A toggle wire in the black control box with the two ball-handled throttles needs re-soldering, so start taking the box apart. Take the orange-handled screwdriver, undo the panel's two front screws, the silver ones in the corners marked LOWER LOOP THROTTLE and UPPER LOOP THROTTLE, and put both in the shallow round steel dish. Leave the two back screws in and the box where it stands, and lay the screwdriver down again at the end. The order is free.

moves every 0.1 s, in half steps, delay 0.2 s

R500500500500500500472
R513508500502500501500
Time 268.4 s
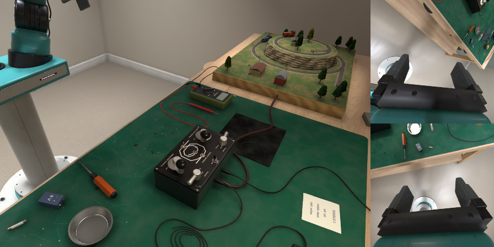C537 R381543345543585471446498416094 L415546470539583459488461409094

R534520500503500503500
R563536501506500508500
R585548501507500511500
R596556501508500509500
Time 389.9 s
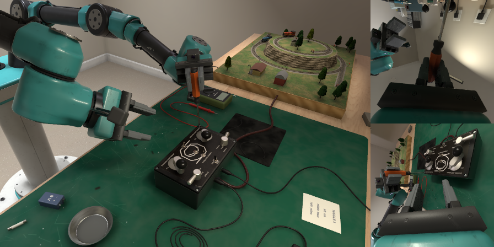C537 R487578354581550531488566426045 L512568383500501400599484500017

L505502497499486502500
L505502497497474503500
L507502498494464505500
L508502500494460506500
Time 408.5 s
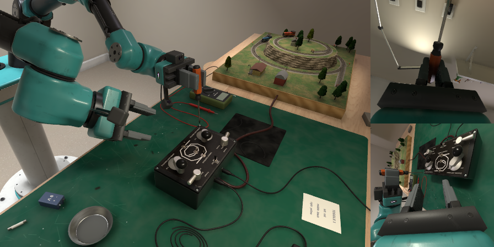C537 R487578354581550531488566426045 L516567384569495428572498570017

L495500496504540493500
L495502496504540493500
L494498498504540493500
L494500500506542494500
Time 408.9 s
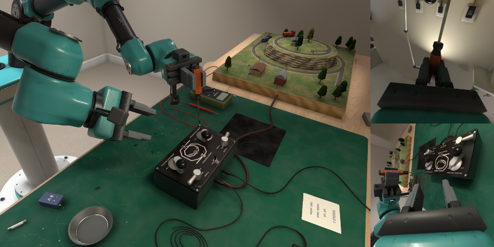C537 R487578354581550531488566426045 L514567383542497409590491542017

L494502498506542494500
L494502498504542493500
L496502501504536495500
L497504503503524497500
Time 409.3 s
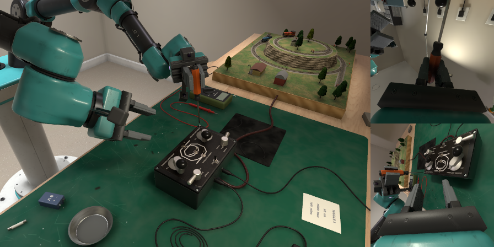C537 R487578354581550531488566426045 L513567382513501401598486512017

L497506501501514498500
L499512502
L500512500
hold
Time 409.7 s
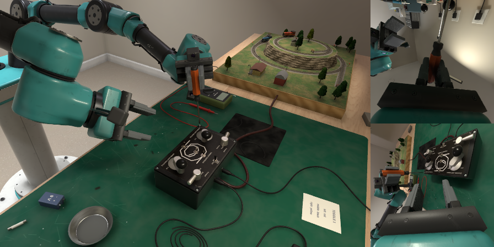C537 R487578354581550531488566426045 L512568383500503400599485500017

hold
L500496500
L500490500
L499490502
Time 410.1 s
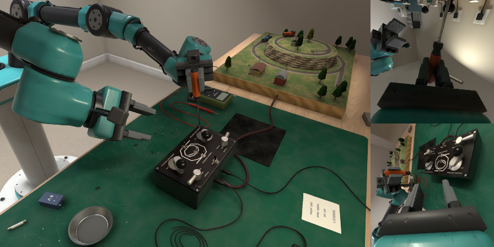C537 R487578354581550531488566426045 L512568383500502400599485500017

L501496504
L501506503
L500514500
L500510500
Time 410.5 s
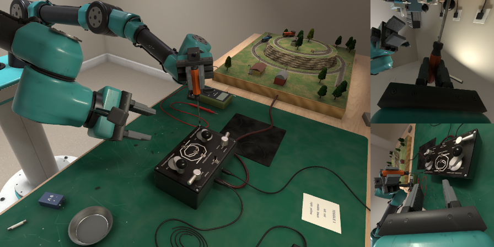C537 R487578354581550531488566426045 L513568383500502400599484500017

hold
hold
L500492500
L500486500
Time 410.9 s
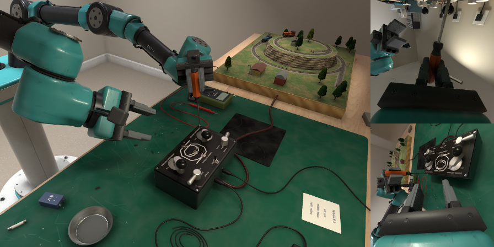C537 R487578354581550531488566426045 L513569384500502400599484500017

L499490497
L498500493
L499508496
L501512498
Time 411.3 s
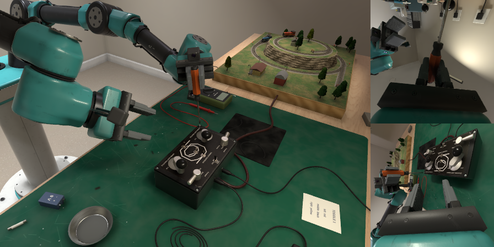C537 R487578354581550531488566426045 L512568383500502400599484500017

L502508501
hold
hold
hold
